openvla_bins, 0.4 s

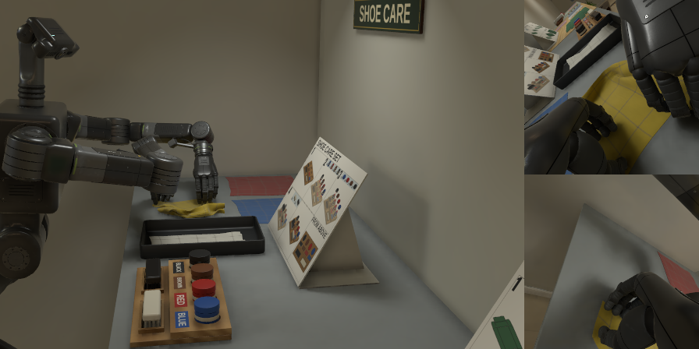R -341 80 1992, 1 96 28, 20 -27 94, 22, tips 14 28 124, 21 65 125, 5 66 125, -13 66 122, -27 68 110. L -202 76 2013, 0 97 24, -15 -23 96, 38, tips 15 -20 124, 21 -73 125, 4 -73 125, -12 -74 122, -28 -76 109. Base. Camera 602, 0 -97 -25

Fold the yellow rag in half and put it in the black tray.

128 128 128 128 128 128 61 128 128 128 128 128 128 128 128 128 128 128 128 128 128 128 128 128 128 128 128 128 13 130 105 122 128 139 126 128 134 126 128 133 128 128 133 128 128 128 128
